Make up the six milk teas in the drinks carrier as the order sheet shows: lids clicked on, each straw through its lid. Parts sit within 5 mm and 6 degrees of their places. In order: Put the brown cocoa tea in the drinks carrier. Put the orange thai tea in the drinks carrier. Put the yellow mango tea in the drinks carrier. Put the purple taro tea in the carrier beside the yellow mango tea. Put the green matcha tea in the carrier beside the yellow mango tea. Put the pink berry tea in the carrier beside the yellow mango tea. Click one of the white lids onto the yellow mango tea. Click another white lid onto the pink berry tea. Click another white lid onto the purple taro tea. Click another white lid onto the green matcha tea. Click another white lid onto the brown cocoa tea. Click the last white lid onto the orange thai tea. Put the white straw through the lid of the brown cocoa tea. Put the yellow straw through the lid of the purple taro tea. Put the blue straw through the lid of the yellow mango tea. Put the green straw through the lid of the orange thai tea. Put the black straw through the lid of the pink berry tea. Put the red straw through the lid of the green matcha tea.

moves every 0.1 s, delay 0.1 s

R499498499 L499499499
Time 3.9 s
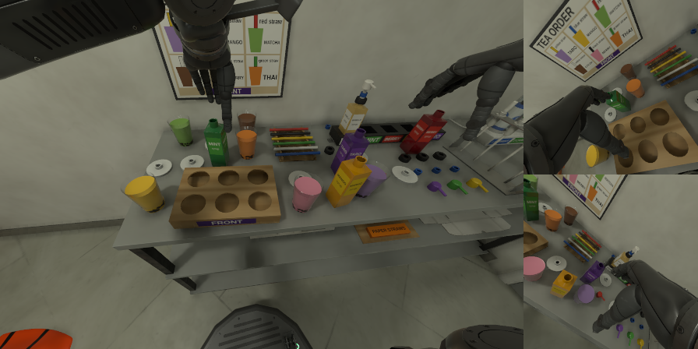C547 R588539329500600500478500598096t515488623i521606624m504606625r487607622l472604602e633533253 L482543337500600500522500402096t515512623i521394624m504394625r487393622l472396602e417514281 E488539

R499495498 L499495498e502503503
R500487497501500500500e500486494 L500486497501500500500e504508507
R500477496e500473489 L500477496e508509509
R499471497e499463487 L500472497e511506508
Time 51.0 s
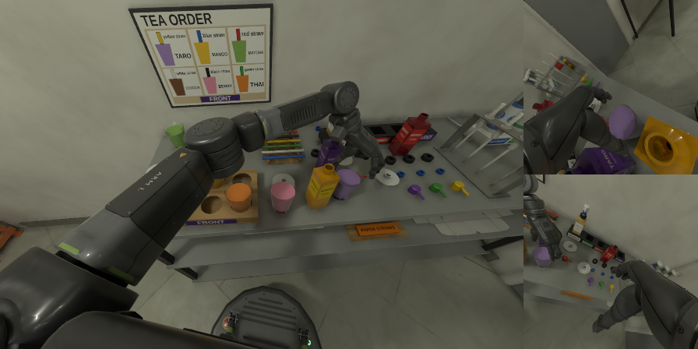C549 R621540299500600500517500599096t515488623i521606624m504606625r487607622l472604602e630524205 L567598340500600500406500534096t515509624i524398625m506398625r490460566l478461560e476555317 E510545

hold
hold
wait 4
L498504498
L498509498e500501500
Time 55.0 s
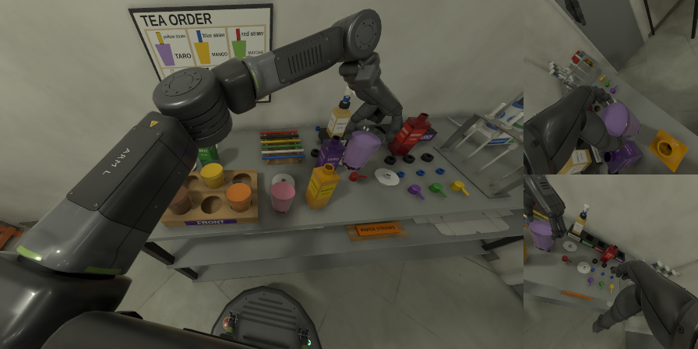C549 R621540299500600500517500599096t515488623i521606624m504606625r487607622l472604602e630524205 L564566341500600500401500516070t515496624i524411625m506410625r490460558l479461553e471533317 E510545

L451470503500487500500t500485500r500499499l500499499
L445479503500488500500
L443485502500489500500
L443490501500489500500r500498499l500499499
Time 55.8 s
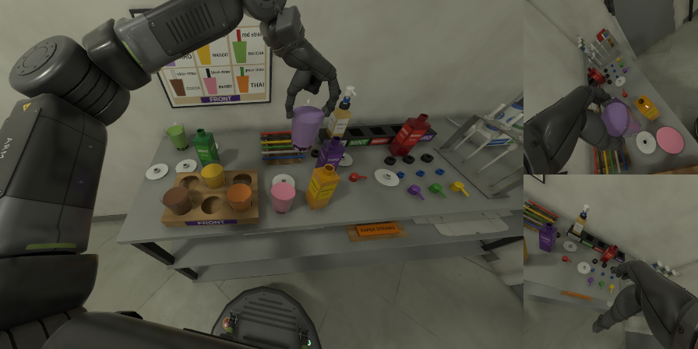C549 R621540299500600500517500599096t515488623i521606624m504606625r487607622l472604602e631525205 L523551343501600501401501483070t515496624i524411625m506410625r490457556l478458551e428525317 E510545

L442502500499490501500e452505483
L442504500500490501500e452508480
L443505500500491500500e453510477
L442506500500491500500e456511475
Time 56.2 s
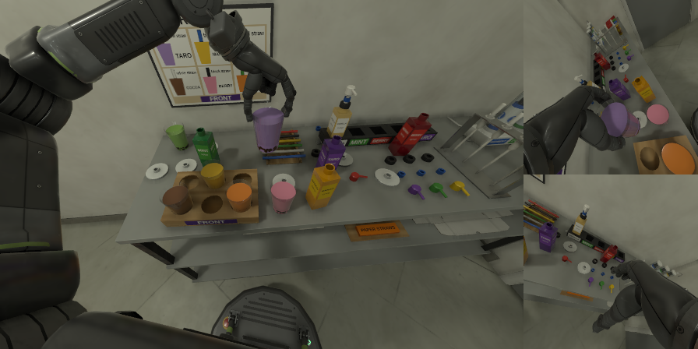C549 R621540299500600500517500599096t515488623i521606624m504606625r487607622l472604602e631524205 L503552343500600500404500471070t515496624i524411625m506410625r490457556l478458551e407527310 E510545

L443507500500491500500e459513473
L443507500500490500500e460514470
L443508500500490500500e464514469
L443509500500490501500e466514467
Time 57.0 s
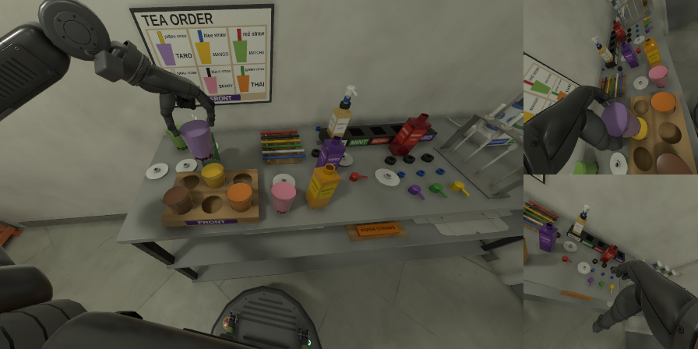C549 R621540299500600500517500599096t515488623i521606624m504606625r487607622l472604602e632524206 L454561344500600500417500444070t515496624i524411625m506410625r490457556l478458551e377539285 E510545

L461535503500486500500
L470544504500485501500
L478549504500487501500
L487545502500491500500
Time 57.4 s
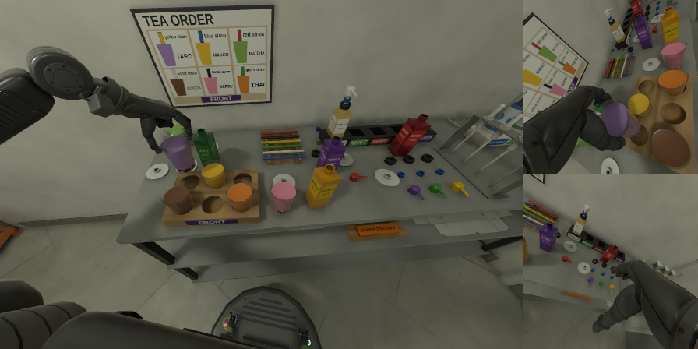C549 R621540299500600500517500599096t515488623i521606624m504606625r487607622l472604602e632525206 L439574345501600500428501431070t515496624i524411625m506410625r490457556l478458551e370546272 E510545

L494535501
L499520500
L500508500
L501500500
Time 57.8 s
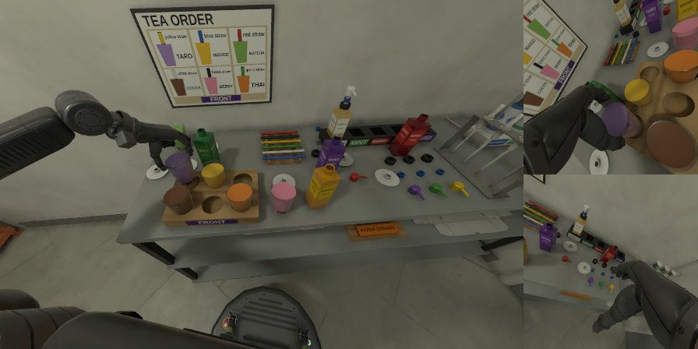C549 R621540299500600500517500599096t515488623i521606624m504606625r487607622l472604602e632525206 L434591346501600500436500423070t515496624i524411625m506410625r490457556l478458551e368549268 E510545

hold
Lt502485500i499508500
hold
hold
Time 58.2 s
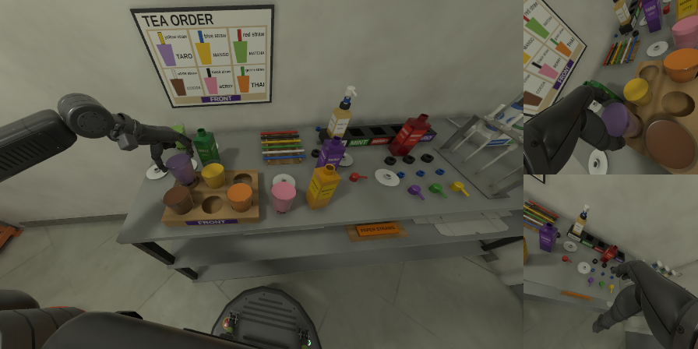C549 R621540299500600500517500599096t515488623i521606624m504606625r487607622l472604602e632525206 L434592346500600500436500424070t515496624i524411625m506410625r490457556l478458551e368549268 E510545

L501498501
hold
hold
hold
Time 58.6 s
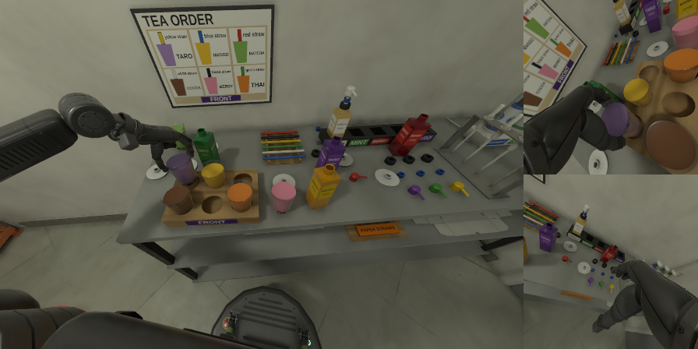C549 R621540299500600500517500599096t515488623i521606624m504606625r487607622l472604602e632525206 L434592346500600500436500424070t516496624i524411625m506410625r490457556l478458551e368549269 E510545

L501506500
L501514500
L500521500
L500521500t500485500m500507500
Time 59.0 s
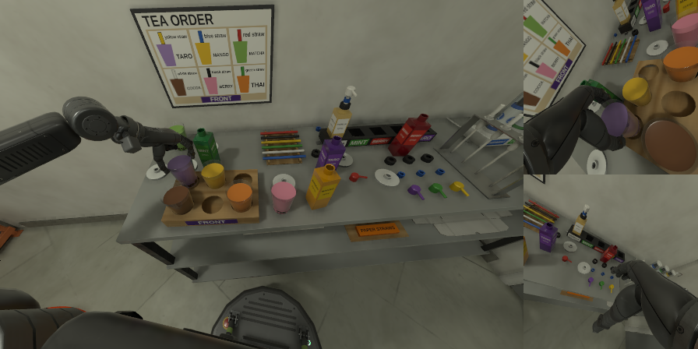C549 R621540299500600500517500599096t515488623i521606624m504606625r487607622l472604602e632525206 L435595346500600500436500424070t516496624i524411625m506410625r490457556l478458551e368549269 E510545

L500517500
L500511500
L500508500
L500507500
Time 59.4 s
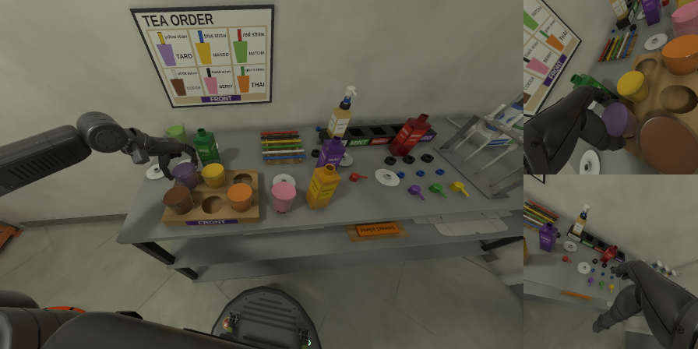C549 R621540299500600500517500599096t515488623i521606624m504606625r487607622l472604602e632525206 L435602346500600500436500424070t516496624i524411625m506411625r490457556l478458551e368550269 E510545

hold
hold
L500500500
hold
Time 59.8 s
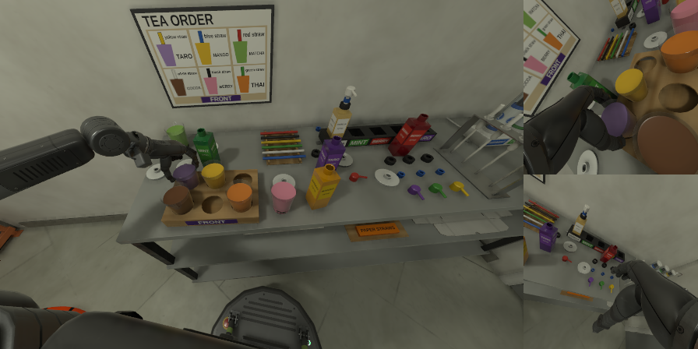C549 R621540299500600500517500599096t515488623i521606624m504606625r487607622l472604602e632525206 L434605346500600500436501424070t515496624i524411625m506411625r490457556l478458551e368551269 E510545

hold
L500501500t499492500i500504500m500503500
Lt500501500i500501500m500501500
Li500499500m500499500
Lt500501500i500498500m500498500
Lt500502500i500498500m500497500
L500498500t500503500i500497500m500497500
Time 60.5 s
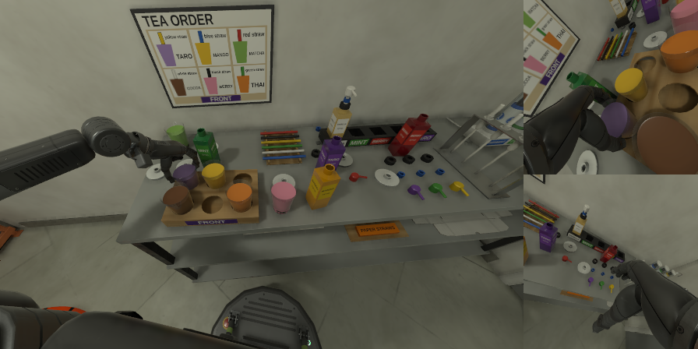C549 R621540299500600500517500599096t515488623i521606624m504606625r487607622l472604602e632525206 L435605346500600500436500424074t515498624i524409625m506409626r490457556l478458551e368551269 E510545

L500488500t500508500i500492500m500492500r500502504l500501503
L499477501t500509500i500492501m500491500r500501504
L497465502500498501500i500493500m500493500r500502507l501502506
L493458506500496501500l500501504
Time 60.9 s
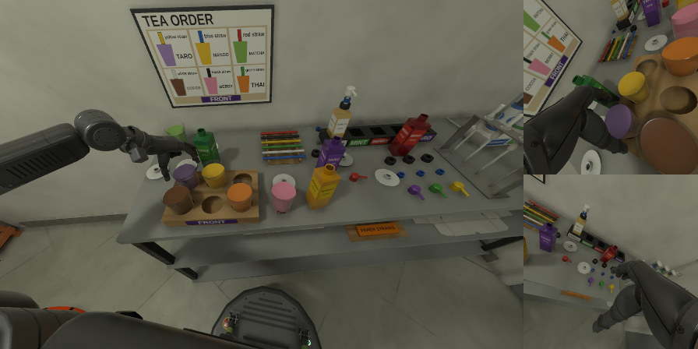C549 R621540299500600500517500599096t515488623i521606624m504606625r487607622l472604602e632525206 L434599346500600500436500423093t515508624i524399626m506400626r490458559l478459553e368550269 E510545

L484457516499491501500r500500503l500500503
L475464527498486501500r500500502l500500502
Re500501500 L472478540498483501500r500500502e508491519
L474492550499482501500e512491526
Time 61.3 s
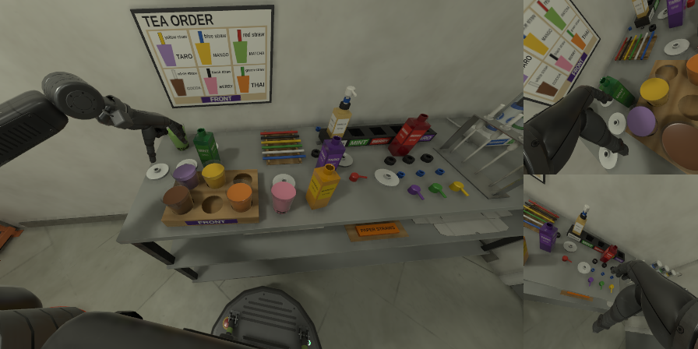C549 R621540299500600500517500599096t515488623i521606624m504606625r487607622l472604602e632525206 L427584354499600499448498415094t515509624i524401626m506398626r490459564l478460558e369548271 E510545

L478501555500483500500r500500501l501500501e515493530
L480504556501484500500e517495531
L480506556502484500500
L481506556502483500500
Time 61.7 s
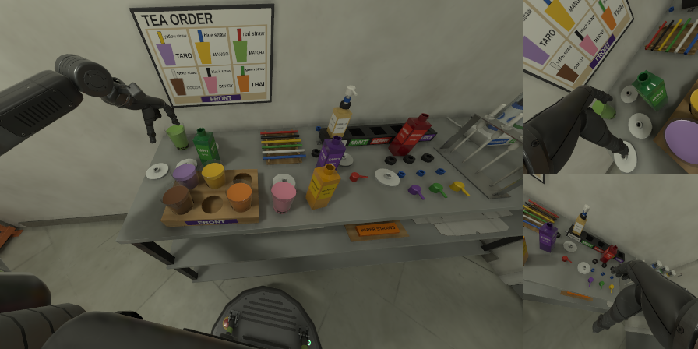C549 R621540299500600500517500599096t515488623i521606624m504606625r487607622l472604602e632524206 L418583375500600498469498405094t515509624i524401626m506398626r490459566l479460559e375545282 E510545

L481508556501483500500
L482510555501484500500
L484517548502486501500
L486525539502489501500
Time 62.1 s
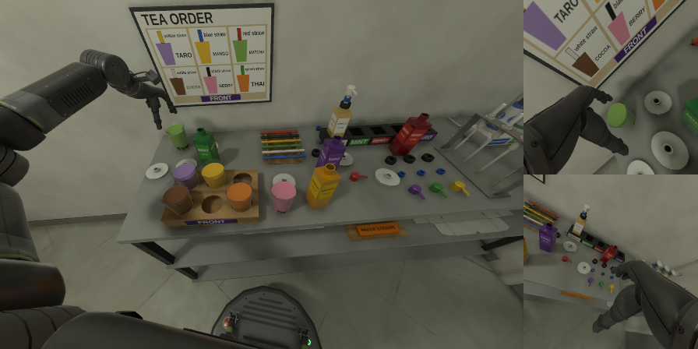C549 R621539299500600500517500599096t515488623i521606624m504606625r487607622l472604602e632524205 L411586395501600498489498401094t515509624i524401626m506398626r490459566l479460559e386544297 E510545

L491528524502493501500
L496526510e508507508
L499516502
L499506500
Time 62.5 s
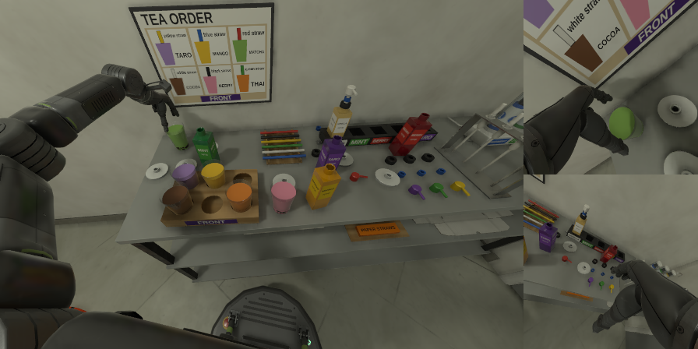C549 R621540299500600500517500599096t515488623i521606624m504606625r487607622l472604602e631524205 L407596406500600500500500400094t515509624i524401626m506398626r490459566l479460559e394548304 E510545

L500500499500500500500
hold
hold
L500504500
L500510499
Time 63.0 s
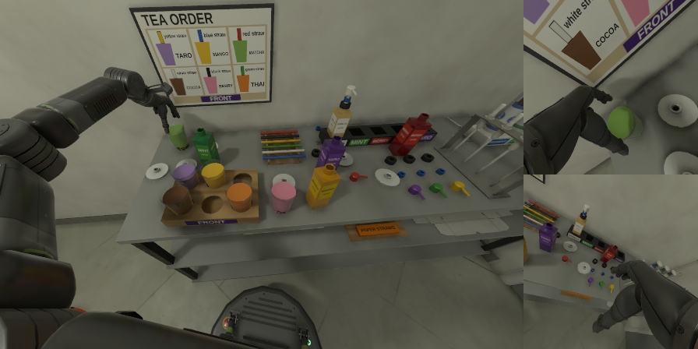C549 R621540299500600500517500599096t515488623i521606624m504606625r487607622l472604602e632525205 L407598406500600500500500400094t515509624i524401626m506398626r490459566l479460559e394548305 E510545

L500513499
L500512500
L500512500
L500511499
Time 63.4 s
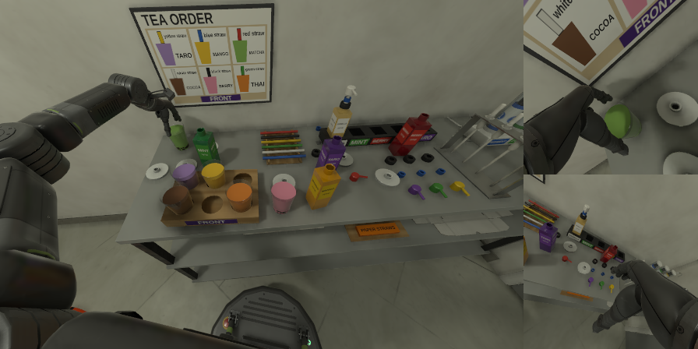C549 R621540299500600500517500599096t515488623i521606624m504606625r487607622l472604602e632525205 L407602406500600500500500400094t515509624i524401626m506398626r490459566l479460559e394550305 E510545

L500506499
hold
Li500496499
hold
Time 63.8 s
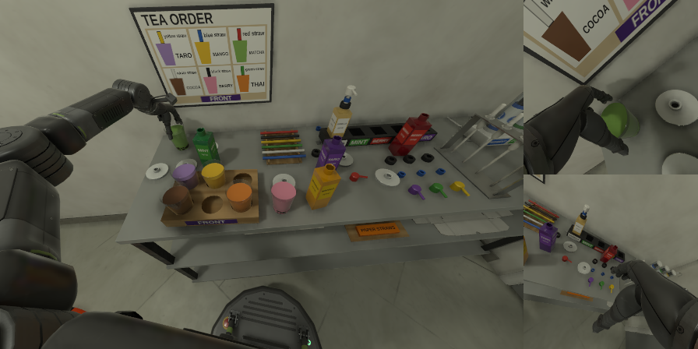C549 R621540299500600500517500599096t515488623i521606624m504606625r487607622l472604602e632525205 L407606406500600500500500400094t515509624i524401626m506398626r490459566l479460559e394551305 E510545

hold
hold
hold
L499499499
hold
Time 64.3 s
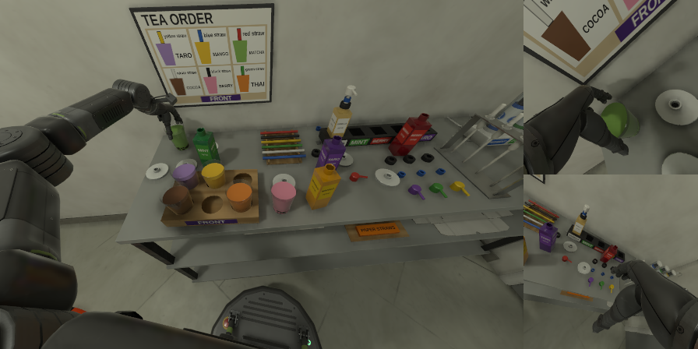C549 R621540299500600500517500599096t515488623i521606624m504606625r487607622l472604602e632525205 L407606406500600500500500400096t515509624i524397625m506398626r490459566l479460559e394551305 E510545

Li500501500
hold
hold
Li500499500
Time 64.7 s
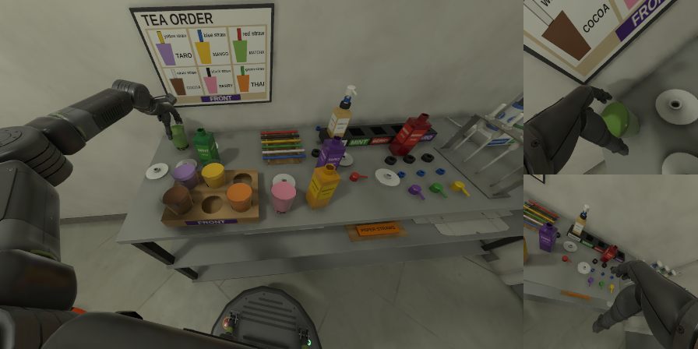C549 R621540299500600500517500599096t515488623i521606624m504606625r487607622l472604602e632525205 L407606406500600500500500400095t515509624i524398626m506398626r490459566l479460559e394551305 E510545

Lt500495500i500505500m500504500
Li500505500
Lt500495500m500504500
Lt500496500i500504500m500504500
Lt500495500i500505500m500504500
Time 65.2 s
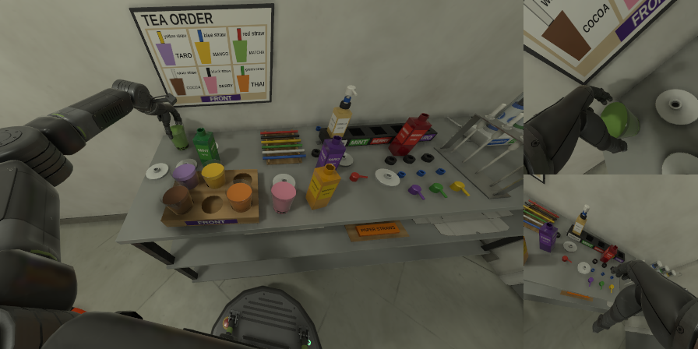C549 R621540299500600500517500599096t515488623i521606624m504606625r487607622l472604602e632525205 L407606406500600500500500400085t515503624i524403625m506402626r490459566l479460559e394551305 E510545

Lt500495500m500504500
Lt500495500i500504500m500505500
Lt500495500i500504500m500505500
Lt500495500i500504500m500505500
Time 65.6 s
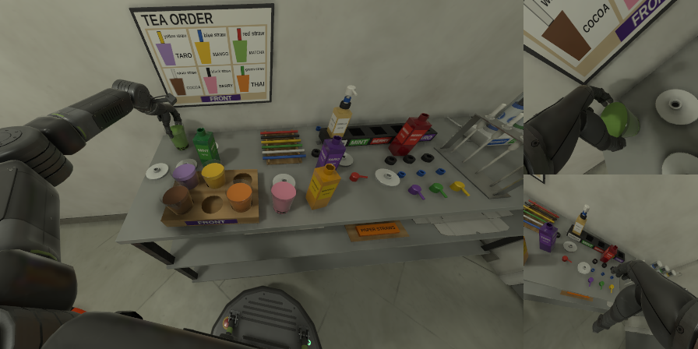C549 R621540299500600500517500599096t515488623i521606624m504606625r487607622l472604602e632525205 L407606406500600500500500400073t515497624i524409625m506408626r490459566l479460559e394551305 E510545

Lt499500500i500499500m500501500
Lt500495500i500502500m500502499
Lt500489500i499505500m500505499r500500497l500500498
Lt501484500i499508500m500507499
Lr500500497l501500497
L500492499t500484500i500509501m500508500r500500497
L500481499i500509500l501499498
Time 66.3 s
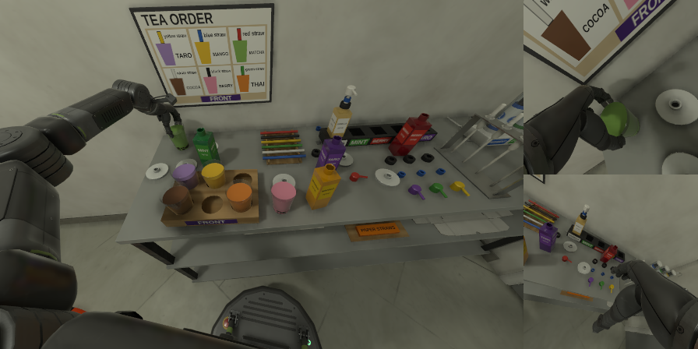C549 R621540299500600500517500599096t515488623i521606624m504606625r487607622l472604602e632525205 L407606406500600500500500400070t515495624i524410625m506410625r490459563l479460557e394551305 E510545

L505466497501501500500r500500497l500500498
L513452493501503500500
L521446488500505500500t501484499i499508500r500500497l500500498
L527446485500507500500e497478496
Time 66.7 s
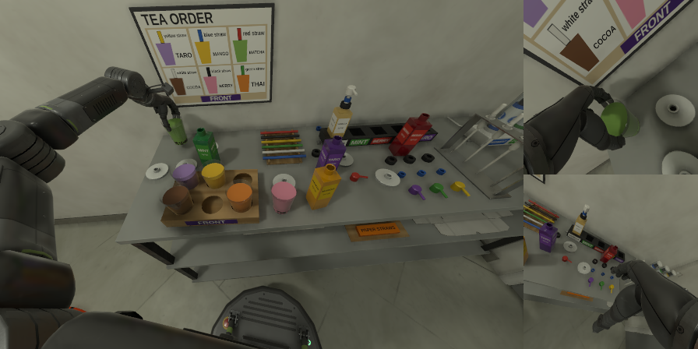C549 R621540299500600500517500599096t515488623i521606624m504606625r487607622l472604602e632524205 L408598405500600500499500400069t515495625i524411625m506410625r490459560l479460554e393547303 E510545

L531451483500508500500e498478496
L533452482500509500500r499499498l500499499
L534454481500509500500
L536454480500509500500
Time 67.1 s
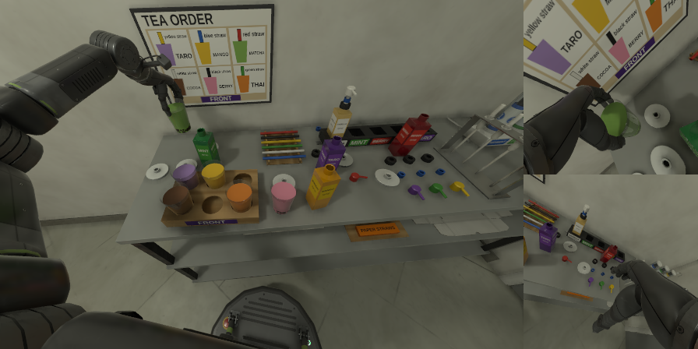C549 R621540299500600500517500599096t515488623i521606624m504606625r487607622l472604602e632525205 L421575399500600500488500401069t515495624i524411625m506410626r490459557l479460552e392539302 E510545

L538458478499509500500r500498499l500499499
L540462476499510499500
L543470473500511499500e504487500
L545478470500511500500e503489499
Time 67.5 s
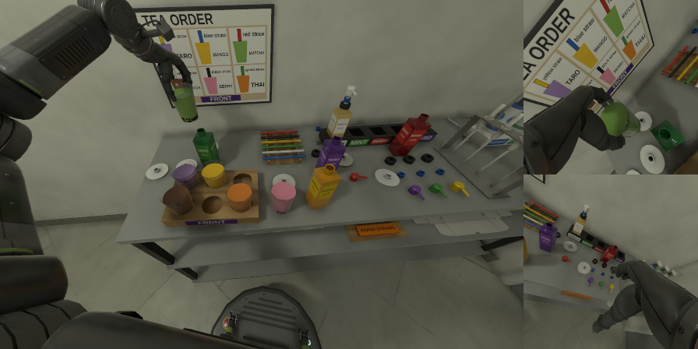C549 R621540299500600500517500599096t515488623i521606624m504606625r487607622l472604602e632525205 L436559391500600500475500403069t515495624i524411625m506410626r490457556l478458551e393534302 E510545

L546488467500511500500e502492499
L546498465500511500500e501497500
L543509464499510500500e499500499
L541517465499510499500
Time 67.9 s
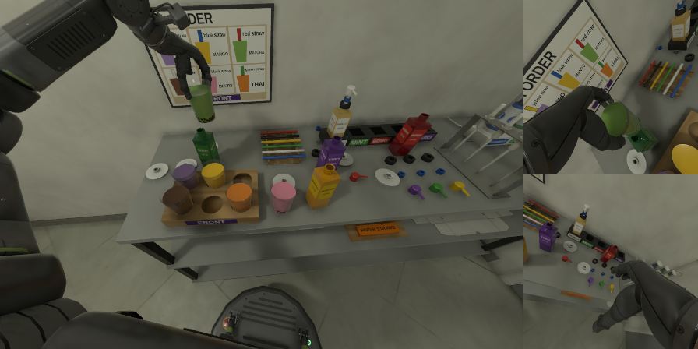C549 R621540299500600500517500599096t515488623i521606624m504606625r487607622l472604602e631524205 L453553380500600501462500408069t515495624i524411625m506410626r490457556l478458551e394530302 E510545

L537526465499510499500
L534531464500510499500
L528534465500509500500
L524537465500509500500
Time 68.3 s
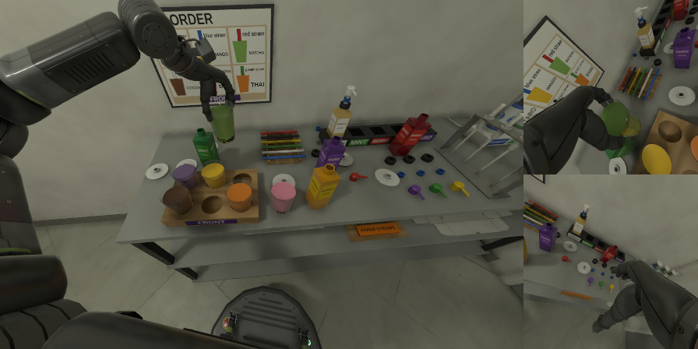C549 R621540299500600500517500599096t515488623i521606624m504606625r487607622l472604602e631525205 L471564363500600500447500415069t515495624i524411625m506410626r490457556l478458551e393533302 E510545

L519542467500509499500e494514498
L514546471500507499500e495513498
L509543479500505500500
L505534489
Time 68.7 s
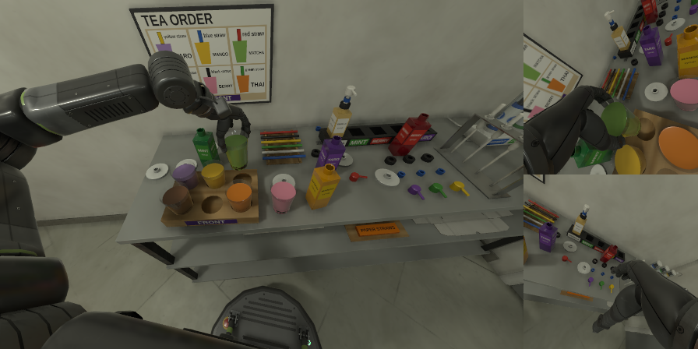C549 R621540299500600500517500599096t515488623i521606624m504606625r487607622l472604602e631525206 L480581350500600501438501422069t515495624i524411625m506410626r490457556l478458551e391539302 E510545

L501521496
L499509499
hold
hold
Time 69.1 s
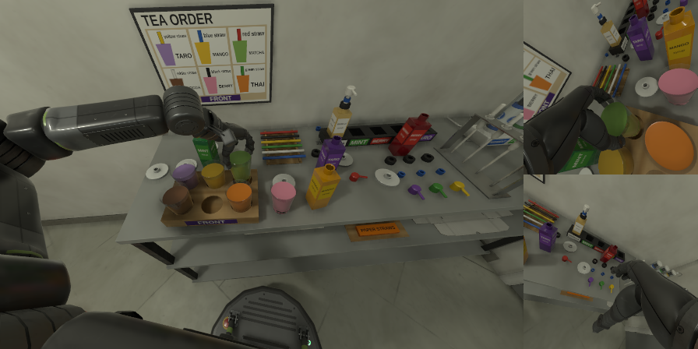C549 R621540299500600500517500599096t515488623i521606624m504606625r487607622l472604602e631525205 L481592347500600500436500423069t515495624i524411625m506410626r490457556l478458551e391543302 E510545

hold
L499506500
L499514501499500499500
L499521500
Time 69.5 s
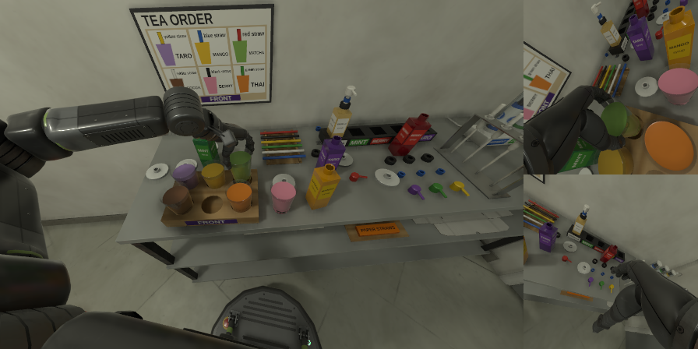C549 R621540299500600500517500599096t515488623i521606624m504606625r487607622l472604602e631525206 L481593348500600501436500423069t515495624i524411625m506410626r490457556l478458551e391543302 E510545

L499520500
L499518500
L499512500
L499508500
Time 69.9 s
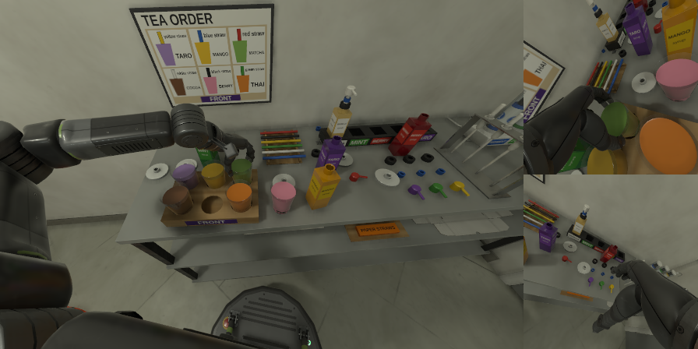C549 R621540299500600500517500599096t515488623i521606624m504606625r487607622l472604602e631525205 L481601348501600499436500423069t515495624i524411625m506410626r490457556l478458551e391547302 E510545

L499506499
hold
L500500499
hold
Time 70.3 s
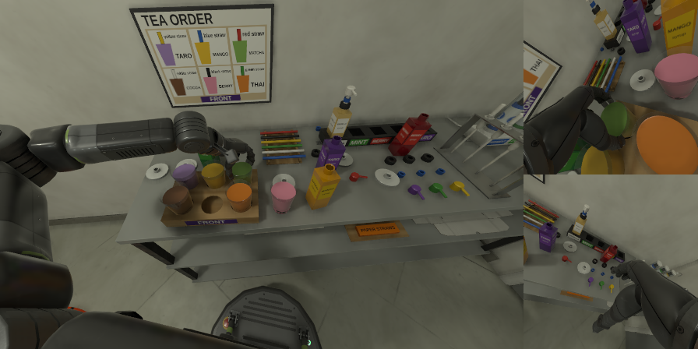C549 R621540299500600500517500599096t515488623i521606624m504606625r487607622l472604602e631525206 L481605348501600499436500423069t515495624i524411625m506410626r490457556l478458551e391549302 E510545

hold
L499499500
L499500500t501488500i499506500m500506499
Lt500496500i500502500m500502500
Lt500501500i500499500m500499500
Li500499500m500499500
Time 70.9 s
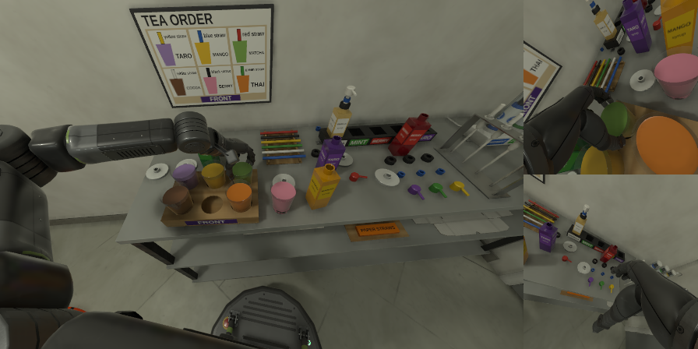C549 R621540299500600500517500599096t515488623i521606624m504606625r487607622l472604602e631525206 L481605348501600500436500423071t516496624i524410625m506410625r490457556l478458551e391549303 E510545

L499499500500501500500t500502500i500498500m500498500
Lt500502500i500498500m500498500
L499498500t499506500i500495500m500495500r500501501l500501501
L499490500t499511500i500490500m500490500r500501502l500500503
L499480499i499492500r500502506l501502505
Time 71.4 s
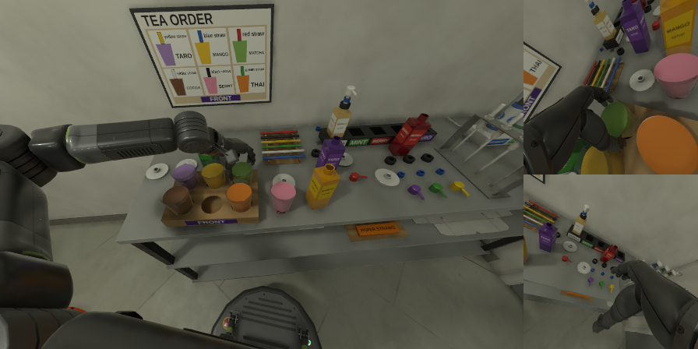C549 R621540299500600500517500599096t515488623i521606624m504606625r487607622l472604602e631525206 L481605348501600500435500424076t516498624i524407625m506407625r490457556l478458551e391549303 E510545

L501472498501502500500r500501504l500501503e500485499
L504471496501505501500i500499500r500503504l501502504
L509478492502510501500r500502503l501501504
L513487489503515501500r500501503l501501503
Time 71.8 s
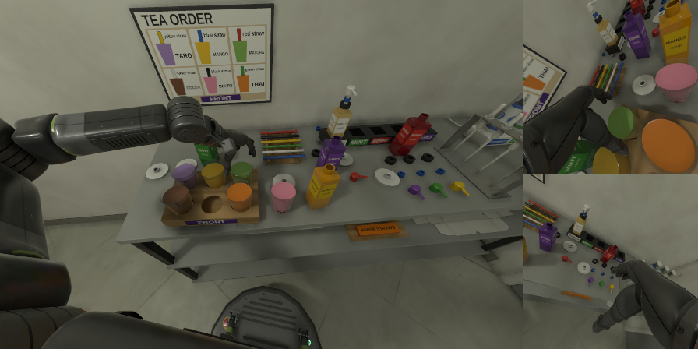C549 R621540299500600500517500599096t515488623i521606624m504606625r487607622l472604602e631525206 L482595347500600501433501426096t515508624i523398625m506398625r490460561l478460556e391544302 E510545

L515494488503517501500l500500502
L515496488504518500500r500499501
L516497487504519500500r500499501
L515498487504519501500r500499501
